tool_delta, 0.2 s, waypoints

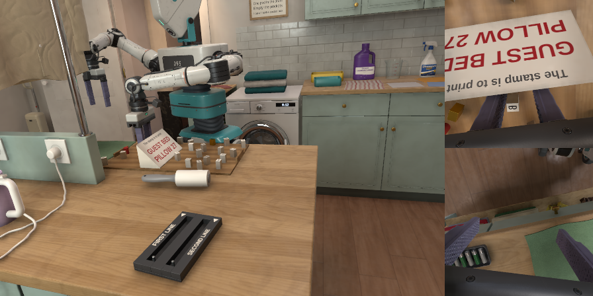R -626 259 1512, 0 100 0, 79 0 -62, 128. L -326 398 1133, 0 100 0, -28 0 -96, 38. Base. Camera 433, -3 34 94, 100 8 0

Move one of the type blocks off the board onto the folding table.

R500500500 L500500500500500500462 B500500500
